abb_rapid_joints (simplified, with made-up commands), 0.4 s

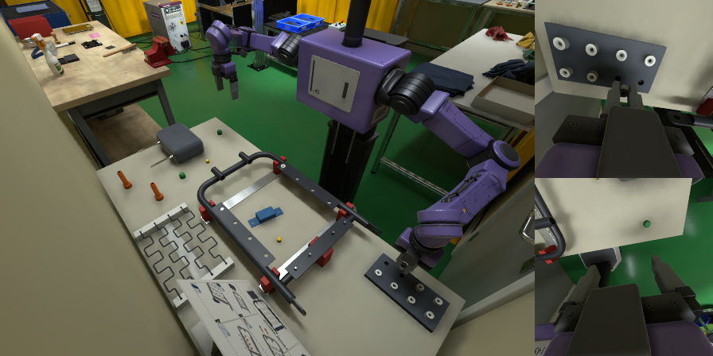R joints 150 96 49 134 -27 -138 94, 340 -349 253, 0 0 -100, 0 -100 0, 94. L joints 148 117 30 111 -75 -115 44, 368 505 61, 1 1 -100, -1 -100 -1, 17. Torso joints 755. Base. Camera 848 488 750, -45 -52 -73, -75 66 -2
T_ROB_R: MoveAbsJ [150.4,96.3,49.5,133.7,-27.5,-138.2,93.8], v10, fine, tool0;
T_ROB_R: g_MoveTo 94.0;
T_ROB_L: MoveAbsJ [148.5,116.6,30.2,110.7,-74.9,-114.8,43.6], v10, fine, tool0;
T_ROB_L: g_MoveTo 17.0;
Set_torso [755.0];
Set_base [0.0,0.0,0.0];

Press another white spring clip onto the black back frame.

T_ROB_R: MoveAbsJ [150.4,96.3,49.4,133.7,-27.6,-138.1,93.7], v10, fine, tool0;
T_ROB_L: MoveAbsJ [147.7,104.8,29.6,127.6,-63.4,-116.5,64.0], v300, fine, tool0;
T_ROB_L: g_MoveTo 0.0;
